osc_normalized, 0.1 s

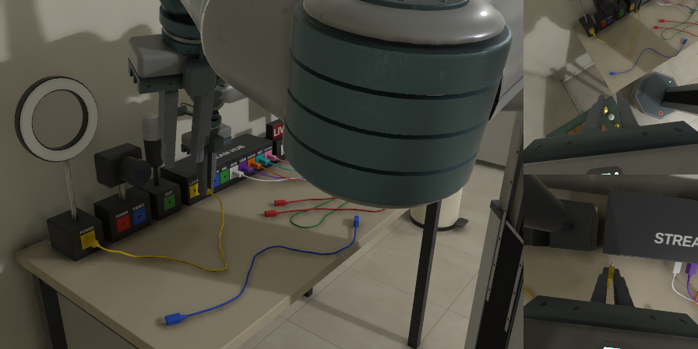R 552 -407 821, 7 -6 -100, -66 -75 0, 13. L 506 193 1162, 16 -30 -94, -89 -46 0, 28. Base. Camera 397 848 1425, 1 -91 -41, -100 -1 0

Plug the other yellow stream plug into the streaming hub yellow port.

[0.000, -0.004, -0.008, 0.000, 0.000, 0.000, 1.00, 0.000, 0.000, 0.000, 0.000, 0.000, 0.000, 0.56, 0.000, 0.000, 0.000]
